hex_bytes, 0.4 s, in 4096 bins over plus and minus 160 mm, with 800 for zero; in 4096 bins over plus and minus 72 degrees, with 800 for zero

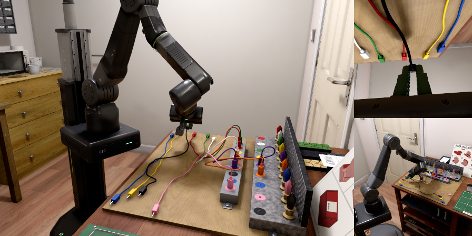R 42 333 968, 9 68 73, -99 -4 16, 11. Camera 407, 0 30 95, 100 0 0

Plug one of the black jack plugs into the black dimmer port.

8947274608259A08B8FFF
